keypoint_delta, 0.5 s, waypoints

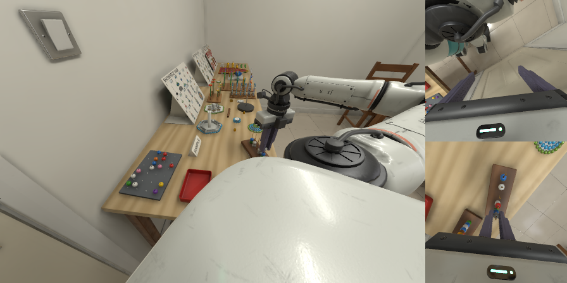R 217 402 450, 0 100 0, 95 0 32, 17. L -251 196 -269, 0 100 0, -50 0 -87, 128. Base. Head -60 39. Camera 486, 0 63 77, 100 0 0

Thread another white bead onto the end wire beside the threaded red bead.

R500514501504500499495501497 L500500500 B500500500
